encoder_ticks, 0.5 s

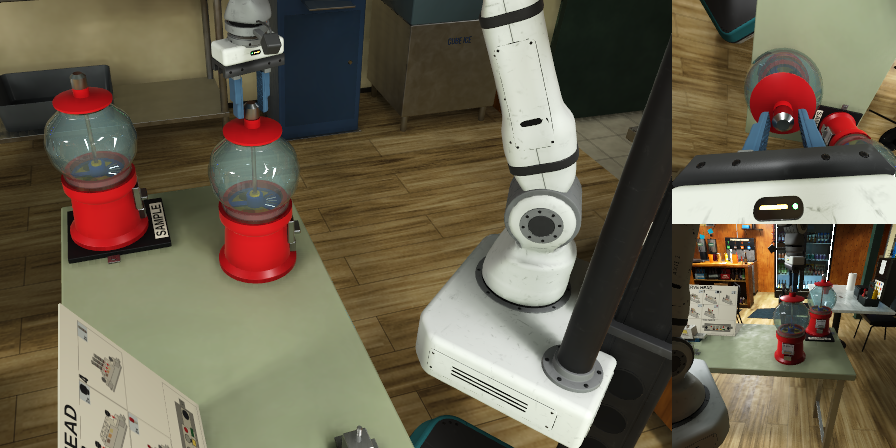R joints -17 16 91 0 73 -144, 549 145 1178, 0 0 -100, 34 94 0, 37. Torso joints 528. Base. Camera -128 906 1685, 44 -67 -60, -82 -57 4
1859,2226,3088,2045,2875,413,37,528,0,0,2048

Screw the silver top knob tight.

1861,2226,3089,2047,2874,149,0,528,0,0,2048
